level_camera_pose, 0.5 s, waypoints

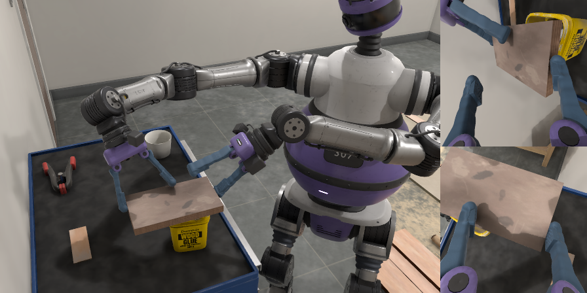R -155 570 665, 45 77 -45, -84 20 -50, 100. L -25 535 668, -81 55 -20, 45 81 38, 100. Camera 729, 0 56 83, 100 0 0
R461642416545577455416520450100 L494634417419555480545581538100

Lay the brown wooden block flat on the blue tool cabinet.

R459643430543577452413521456100 L490634428416553486546582534100
